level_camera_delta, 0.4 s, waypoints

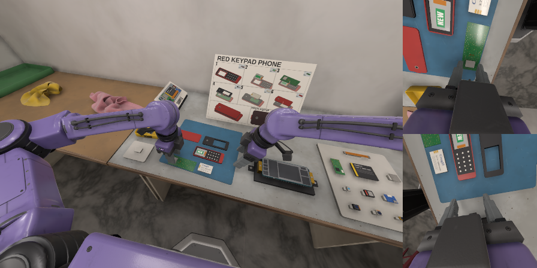R 143 452 290, -32 94 11, 34 1 94, 60. L -107 468 305, 1 100 0, -34 0 -94, 33. Base. Head 11 48. Camera 504, 0 74 67, 100 0 0

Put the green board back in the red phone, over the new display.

R500500500 L498519500499499501500 B500500500 E499500
